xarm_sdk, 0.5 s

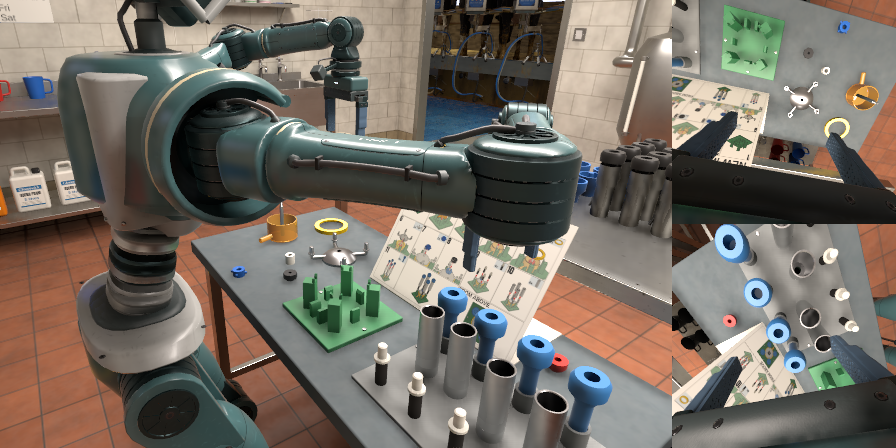R 445 -328 264, 2 2 -100, -98 22 -2, 110. L 459 141 378, 0 0 -100, 0 100 0, 110. Base. Camera -131 -722 601, 50 76 -40, 84 -55 1
right.set_servo_cartesian([444.5, -328.3, 263.8, -179.1, 1.1, -102.5])
right.set_gripper_position(850)
left.set_servo_cartesian([459.3, 141.2, 377.8, -180.0, 0.0, -180.0])
left.set_gripper_position(850)
base.move(0.0, 0.0, 0.0)

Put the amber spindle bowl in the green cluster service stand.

right.set_servo_cartesian([444.6, -328.2, 263.9, -179.1, 1.1, -102.5])
left.set_servo_cartesian([456.4, 177.0, 355.4, -180.0, 0.0, -181.2])
left.set_gripper_position(541)
base.move(0.2, -0.1, 0.0)
